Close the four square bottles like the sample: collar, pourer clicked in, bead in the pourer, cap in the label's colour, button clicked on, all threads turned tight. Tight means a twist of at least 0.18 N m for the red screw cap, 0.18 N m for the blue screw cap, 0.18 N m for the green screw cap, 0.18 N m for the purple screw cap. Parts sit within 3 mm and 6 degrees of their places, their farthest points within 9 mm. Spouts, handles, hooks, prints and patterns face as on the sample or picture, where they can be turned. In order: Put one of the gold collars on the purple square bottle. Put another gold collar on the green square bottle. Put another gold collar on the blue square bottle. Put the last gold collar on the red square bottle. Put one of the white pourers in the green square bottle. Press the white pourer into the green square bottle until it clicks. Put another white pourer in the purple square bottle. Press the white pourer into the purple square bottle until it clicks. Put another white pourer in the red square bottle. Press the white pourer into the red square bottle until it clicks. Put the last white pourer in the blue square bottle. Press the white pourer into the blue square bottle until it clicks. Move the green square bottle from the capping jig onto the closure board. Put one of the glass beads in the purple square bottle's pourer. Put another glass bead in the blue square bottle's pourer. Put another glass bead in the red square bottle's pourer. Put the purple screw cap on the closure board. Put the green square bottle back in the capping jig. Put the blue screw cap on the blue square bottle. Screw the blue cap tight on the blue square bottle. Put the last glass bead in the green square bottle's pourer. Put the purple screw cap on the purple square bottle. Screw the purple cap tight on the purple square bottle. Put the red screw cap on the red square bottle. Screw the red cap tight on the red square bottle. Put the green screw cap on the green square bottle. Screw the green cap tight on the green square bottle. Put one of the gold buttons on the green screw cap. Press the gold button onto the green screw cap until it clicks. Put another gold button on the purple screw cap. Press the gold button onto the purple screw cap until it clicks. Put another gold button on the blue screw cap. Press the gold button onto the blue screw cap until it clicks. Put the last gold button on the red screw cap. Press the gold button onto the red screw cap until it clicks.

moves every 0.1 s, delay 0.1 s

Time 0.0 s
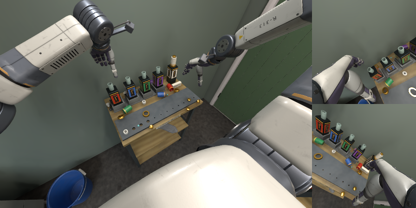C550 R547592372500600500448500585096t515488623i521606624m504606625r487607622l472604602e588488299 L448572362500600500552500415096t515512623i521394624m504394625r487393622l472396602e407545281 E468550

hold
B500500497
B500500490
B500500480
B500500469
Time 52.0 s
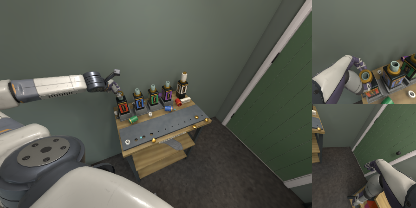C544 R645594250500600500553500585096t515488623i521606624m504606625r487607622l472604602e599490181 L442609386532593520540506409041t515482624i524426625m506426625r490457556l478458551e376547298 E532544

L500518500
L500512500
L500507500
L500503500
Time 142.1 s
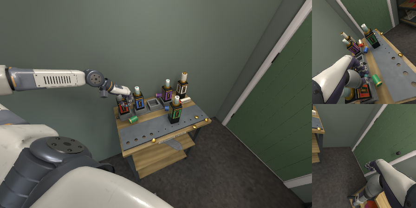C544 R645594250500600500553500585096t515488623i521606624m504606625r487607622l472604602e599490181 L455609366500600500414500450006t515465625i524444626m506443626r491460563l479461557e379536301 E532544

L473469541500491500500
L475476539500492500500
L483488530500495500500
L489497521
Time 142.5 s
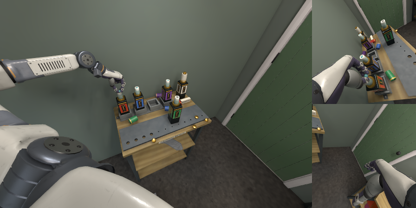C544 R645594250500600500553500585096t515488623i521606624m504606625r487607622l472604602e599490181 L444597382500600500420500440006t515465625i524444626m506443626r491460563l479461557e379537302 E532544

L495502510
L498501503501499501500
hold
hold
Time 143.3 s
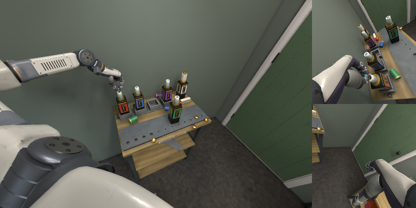C544 R645594250500600500553500585096t515488623i521606624m504606625r487607622l472604602e599490181 L442598386500600500421500439006t515465625i524444626m506443626r491460563l479461557e380540304 E532544

L500509500
L500505500
L500502500
hold
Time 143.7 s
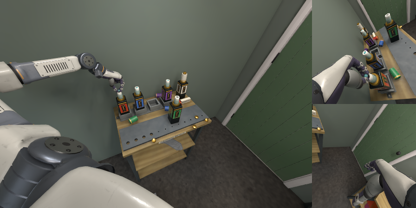C544 R645594250500600500553500585096t515488623i521606624m504606625r487607622l472604602e599490181 L442601386500600500421500439006t515465625i524444626m506443626r491460563l479461557e380541305 E532544

hold
Lt500497499i500502499
Lt500501500i500501500m500501500
Lt500502500i500498500m500498500
Lt500504500i500495500m500495500
Lt500507500i500490500m500491500r500500501l500500501
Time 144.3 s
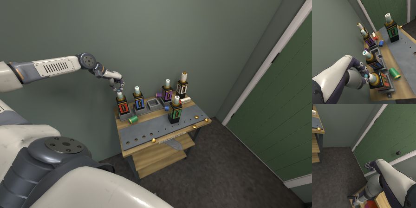C544 R645594250500600500553500585096t515488623i521606624m504606625r487607622l472604602e599490181 L442601386500600500421500439008t515467625i524444626m506443626r491460563l479461557e380541304 E532544

Lt500504500i500492500m500493500r500500502
Lt500501499i500496499m500498499l500500502
Li500500499m500501500r500500502
Lm500501500
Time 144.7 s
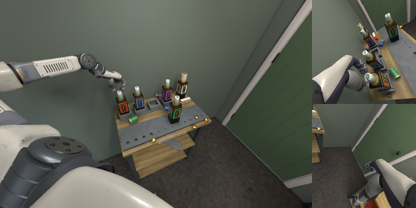C544 R645594250500600500553500585096t515488623i521606624m504606625r487607622l472604602e599490181 L442601386500600500421500439021t515471625i524435626m506435625r491460565l478461559e380541304 E532544

hold
L500494500
L500483500
L500473500
L500469500
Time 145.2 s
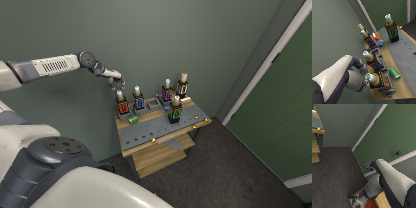C544 R645594250500600500553500585096t515488623i521606624m504606625r487607622l472604602e599490181 L442599386500600500421500439020t515471624i524435625m506436625r491460566l478461560e380540304 E532544

L500475500
L500487500
hold
hold
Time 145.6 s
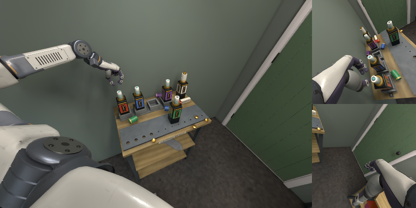C544 R645594250500600500553500585096t515488623i521606624m504606625r487607622l472604602e599490181 L442589386500600500421500438020t515471624i524435625m506436625r491460566l478461560e380540304 E532544

hold
hold
R500496500e500496499 L500497500e500495500
R500490500e500490499 L500490500e500489500
R500482500e500483500 L500482500e500482500
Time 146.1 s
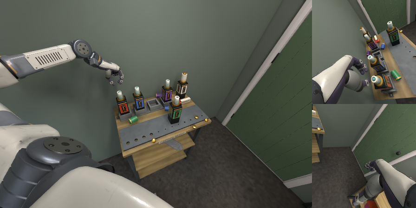C544 R645594250500600500553500585096t515488623i521606624m504606625r487607622l472604602e599490181 L442589386500600500421500439020t515471624i524435625m506436625r491460566l478461560e380540303 E532544

R500476500e498478499 L500476500e500479500
R500472500e497476498 L500473500e500478500
R500474500e498477498 L500474500e500478500
R500477500e499478500 L500477500e500478500
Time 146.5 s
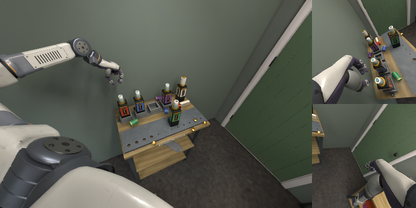C544 R645592250500600500553500585096t515488623i521606624m504606625r487607622l472604602e598491180 L442587386500600500421500438020t515471624i524435625m506436625r491460566l478461560e380541304 E532544

R500480500e500479500 L500480500e500479500
R500481500e501480500 L500480500e500479500
R500479500e500479500 L500479500e500479500
R500480500e501479501 L500480500e500479500
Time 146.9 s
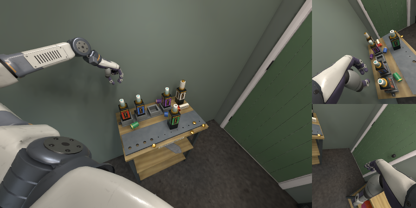C544 R645592250500600500553500585096t515488623i521606624m504606625r487607622l472604602e598490180 L442587386500600500421500439020t515471624i524435625m506436625r491460566l478461560e380540303 E532544

R500479500e500478500 L500479500e500479500
R500479500e501479500 L500479500e500479500
R500482500e502480501 L500483500e500478500
R500489500e504485502 L500490500e500482500
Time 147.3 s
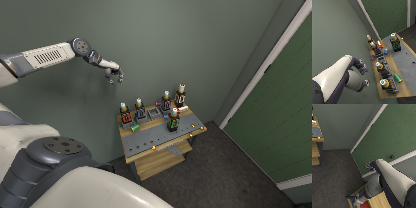C544 R645592250500600500553500585096t515488623i521606624m504606625r487607622l472604602e598491180 L442587386500600500421500439020t515471624i524435625m506436625r491460566l478461560e380541304 E532544

R500497500e503493502
Re501499501
hold
hold
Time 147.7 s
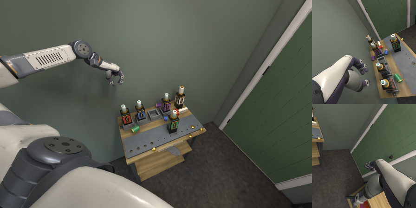C544 R645594250500600500553500585096t515488623i521606624m504606625r487607622l472604602e599490181 L442589386500600500421500439020t515471624i524435625m506436625r491460566l478461560e380539304 E532544

hold
hold
B501502491
B503505475
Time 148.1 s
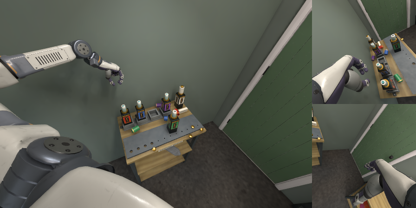C544 R645594250500600500553500585096t515488623i521606624m504606625r487607622l472604602e599490181 L442589386500600500421500439020t515471624i524435625m506436625r491460566l478461560e380539303 E532544

B506508457
L501500501 B507510445
B507512438
B507512442
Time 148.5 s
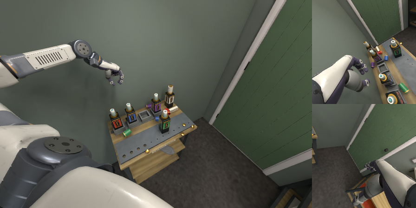C544 R645594250500600500553500585096t515488623i521606624m504606625r487607622l472604602e600490182 L442589386500600500421500439020t515471624i524435625m506436625r491460566l478461560e378539300 E532544

B505511451
B503507467
B502503485
hold
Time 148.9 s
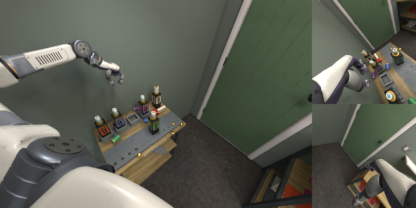C544 R645594250500600500553500585096t515488623i521606624m504606625r487607622l472604602e599490181 L442589386500600500421500439020t515471624i524435625m506436625r491460566l478461560e380539303 E532544

hold
hold
hold
R500500500
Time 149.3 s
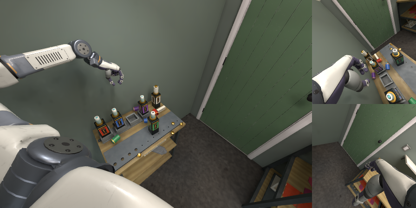C544 R645594250500600500553500585096t515488623i521606624m504606625r487607622l472604602e599490181 L442589386500600500421500439020t515471624i524435625m506436625r491460566l478461560e380539304 E532544

hold
hold
L504509507501501501500t500512500i500488500m500487500
L509519514502501502500t500524500i500476500m500476500
L513529521502502503500m500479500
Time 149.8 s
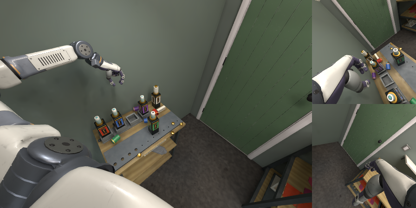C544 R645594250500600500553500585096t515488623i521606624m504606625r487607622l472604602e599490181 L443591388499600501421500439034t515477624i524428625m506428626r491460566l478461560e380540305 E532544

L514533525503503504500
L515536526504504505500
L514536525505504506500
L513536524506504506500
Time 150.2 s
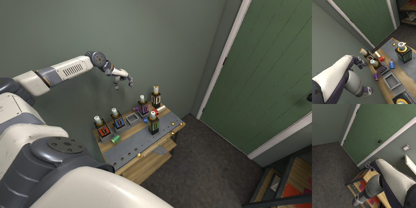C544 R645594250500600500553500585096t515488623i521606624m504606625r487607622l472604602e599490180 L449605398493600506418498443067t515494624i524412625m506412625r491460566l478461560e385556314 E532544

L512536524506504506500
L511536524506504506500
L511537524505504507500
L509538524505504507500
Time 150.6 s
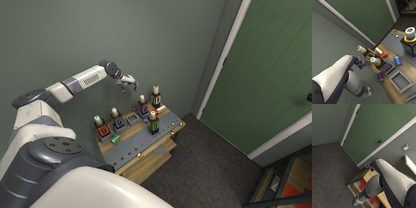C544 R645594250500600500553500585096t515488623i521606624m504606625r487607622l472604602e599490181 L453620409485598514415495447068t515495624i524412625m506412625r491460566l478461560e393571322 E532544

L507539523506505506500
L505539523506505506500
L503539522505504506500
L500540521504503505500
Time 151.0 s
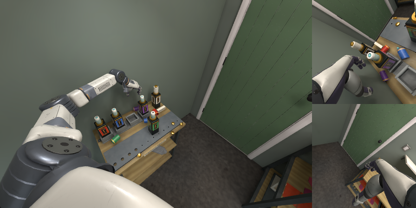C544 R645594250500600500553500585096t515488623i521606624m504606625r487607622l472604602e599490181 L456636419478595522413490453068t515495624i524412625m506412625r491460566l478461560e403582327 E532544

L497542519504503504500
L496542515504502503500
L496543509
L498544504501501501500
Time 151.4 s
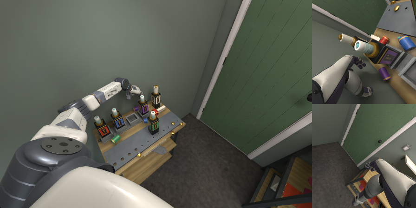C544 R645594250500600500553500585096t515488623i521606624m504606625r487607622l472604602e599490181 L455654426474593527411488455068t515495624i524412625m506412625r491460566l478461560e413590330 E532544

L499542501
L500536500
L500526500
L500514500
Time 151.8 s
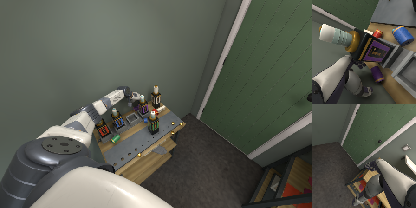C544 R645594250500600500553500585096t515488623i521606624m504606625r487607622l472604602e599490181 L454670427473592528411488456068t515495624i524412625m506412625r491460566l478461560e421597331 E532544

hold
hold
hold
hold
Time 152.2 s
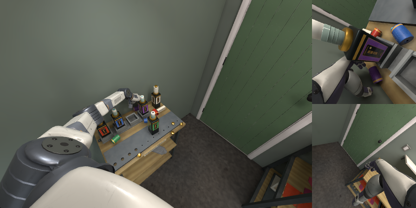C544 R645594250500600500553500585096t515488623i521606624m504606625r487607622l472604602e599490181 L454672427473592528411488456068t515495624i524412625m506412625r491460566l478461560e423599331 E532544

L501510500
L501520500
L501525499
L500522500
